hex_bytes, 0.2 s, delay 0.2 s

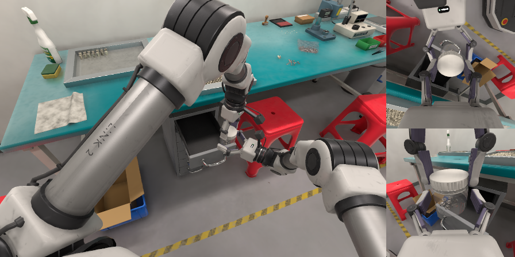R 122 596 488, -84 0 54, 54 0 84, 86. L 133 547 480, 0 100 0, -66 0 -75, 56. Camera 1327, 0 74 67, 100 0 0

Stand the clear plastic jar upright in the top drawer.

8007FE7478008008001A6800800800800800800841
